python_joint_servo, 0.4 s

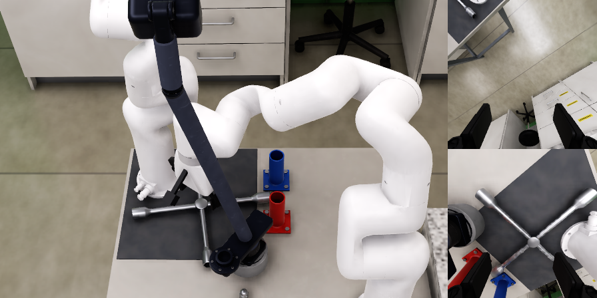R joints 39 19 59 122 -21 50 -70, 21 152 124, 0 0 -100, 0 100 0, 89. L joints -60 -17 24 110 7 86 143, 401 532 369, 0 0 -100, 0 100 0, 89. Camera -669 -541 1437, 48 43 -76, 61 -79 -5
right.servo_j([0.675, 0.331, 1.024, 2.130, -0.370, 0.866, -1.218])
right.gripper.move(0.089)
left.servo_j([-1.049, -0.302, 0.425, 1.916, 0.123, 1.503, 2.492])
left.gripper.move(0.089)

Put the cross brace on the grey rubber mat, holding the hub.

finish()
